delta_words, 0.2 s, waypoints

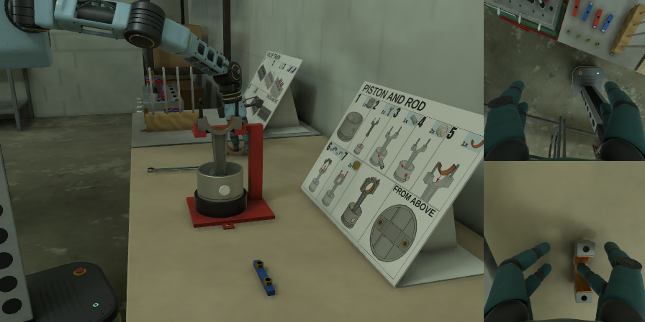R 1 384 1290, 20 98 -3, -3 -2 -100, 78, tips 19 -28 131, 19 66 131, -19 27 131, -19 -28 131. L -565 -5 1774, 0 100 0, 54 0 -84, 112, tips 19 66 131, 19 -66 131, -19 -66 131, -19 66 131. Base. Camera 416, 0 33 95, 100 0 0

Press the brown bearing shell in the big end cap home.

R down 6 tipaway 1t500500500m500500502r500500500 L right 2 tipaway 0 B500500500
